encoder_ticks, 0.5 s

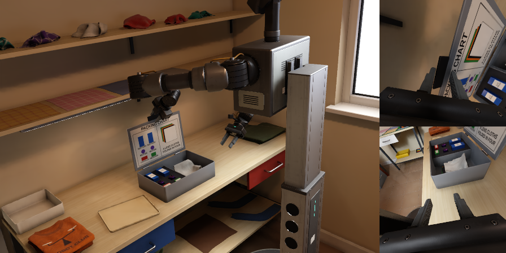R joints 44 47 -99 103 -10 2 38, 377 -110 912, 11 81 -57, 99 -13 0, 50. L joints 84 32 -101 109 -52 -52 54, 631 166 1116, 73 -9 -67, -67 9 -74, 33. Torso joints 934. Base. Camera -684 1385 1746, 62 -70 -36, -77 -64 -7
2552,2577,920,3217,1933,2073,2484,50,2999,2416,904,3284,1452,1454,2663,33,934,0,0,2048

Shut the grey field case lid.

2552,2578,920,3219,1933,2071,2484,50,3006,2473,890,3436,1416,1437,2695,29,933,0,0,2048
